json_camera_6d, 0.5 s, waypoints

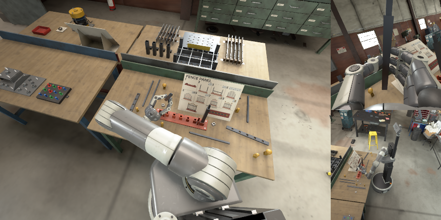R 9 -73 977, 68 -72 11, 72 69 5, 14, tips 0 -19 175, 30 18 177, 0 18 178, -30 18 178. Base. Head -10 58. Camera 1051, 0 -53 -85
{"arm": {"position": [0.009, -0.073, 0.977], "rotation": [0.113, -0.045, -0.993, 0.721, 0.691, 0.051], "gripper": 0.014, "thumb": [0.000, -0.019, 0.175], "index": [0.030, 0.018, 0.177], "middle": [0.000, 0.018, 0.178], "ring": [-0.030, 0.018, 0.178]}, "base": [0.000, 0.000, 0.000], "head": [-0.176, 1.014]}

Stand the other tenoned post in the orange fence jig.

{"arm": {"position": [-0.041, -0.054, 1.041], "rotation": [0.047, -0.462, -0.886, 0.936, 0.329, -0.122], "gripper": 0.001, "thumb": [0.000, 0.001, 0.166], "index": [0.030, 0.006, 0.173], "middle": [0.000, 0.005, 0.172], "ring": [-0.030, 0.006, 0.173]}, "base": [0.000, 0.000, 0.000], "head": [-0.176, 1.014]}
